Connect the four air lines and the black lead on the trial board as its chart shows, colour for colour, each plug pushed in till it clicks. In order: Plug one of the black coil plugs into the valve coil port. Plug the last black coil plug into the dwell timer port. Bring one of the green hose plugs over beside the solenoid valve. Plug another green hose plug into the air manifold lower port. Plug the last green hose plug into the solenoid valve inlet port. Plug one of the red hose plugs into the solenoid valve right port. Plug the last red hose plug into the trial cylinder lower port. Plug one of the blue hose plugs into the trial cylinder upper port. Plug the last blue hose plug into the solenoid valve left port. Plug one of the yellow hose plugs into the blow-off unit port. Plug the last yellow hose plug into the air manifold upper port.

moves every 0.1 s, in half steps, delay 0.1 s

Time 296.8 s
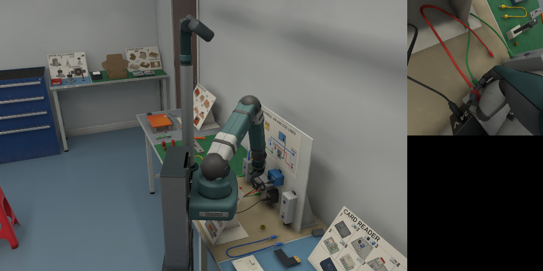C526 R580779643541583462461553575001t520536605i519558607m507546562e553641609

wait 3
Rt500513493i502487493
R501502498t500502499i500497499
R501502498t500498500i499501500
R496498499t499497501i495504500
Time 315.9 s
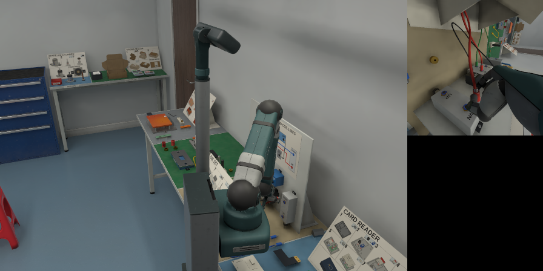C526 R591762597573566520457520588001t518535605i519557608m507545563e567631562

R509570491509506501500
R506552495504504501500
R507536498
R503518500502502501500
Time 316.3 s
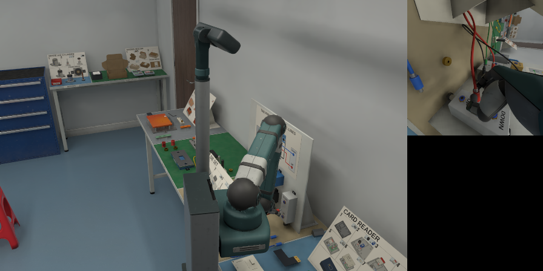C526 R594779596573565520463514592001t518535605i519557608m507545563e574650570

R500506500
R500500500500500500500
hold
hold
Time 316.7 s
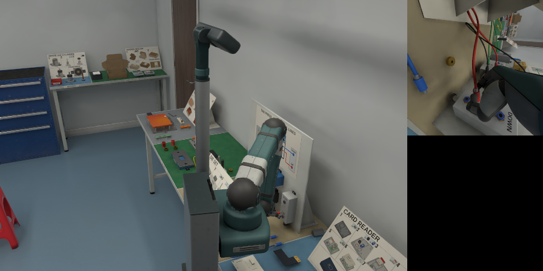C526 R594780595573565520463514592001t518536605i519557608m507545563e574651570

Rt503520490i505478482
hold
hold
hold
hold
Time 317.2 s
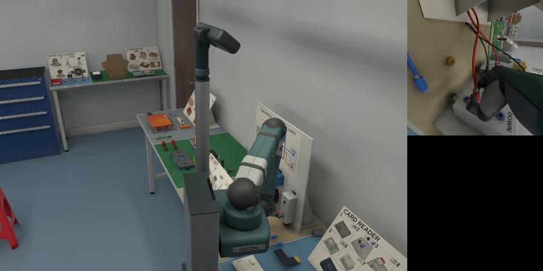C526 R594780595573565520463514592001t518535605i519557608m507545563e574651570

hold
hold
hold
hold
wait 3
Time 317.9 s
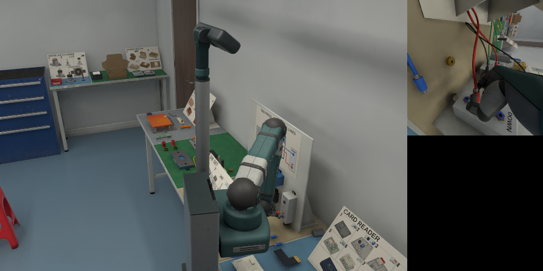C526 R594780595573565520463514592001t519535605i519557608m507545563e574651570

hold
hold
hold
hold
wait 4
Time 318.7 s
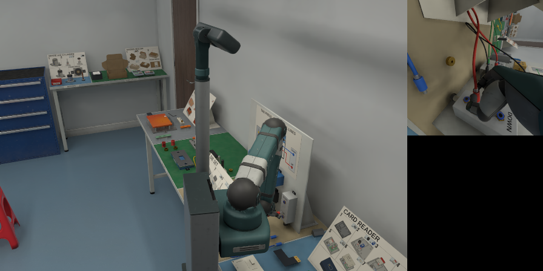C526 R594780595573565520463514592001t519535605i519557608m507545563e574651570

hold
hold
hold
hold
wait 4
